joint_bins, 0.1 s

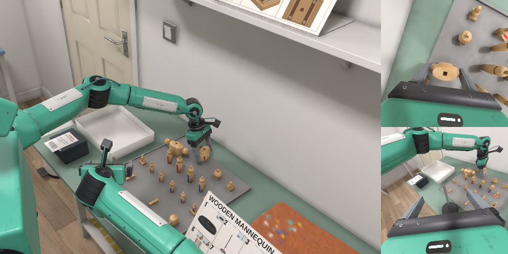R joints 87 19 -82 138 -139 59 63, 363 142 1079, 32 82 -47, 93 -36 0, 110. L joints 86 40 -102 58 -71 61 -46, 780 339 838, 18 -28 -94, -86 -52 -1, 74. Torso joints 591. Base. Camera 247 -639 1795, 34 73 -60, 92 -39 5

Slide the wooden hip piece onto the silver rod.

128 128 128 128 128 128 128 255 133 132 128 138 126 134 122 150 128 128 128 128
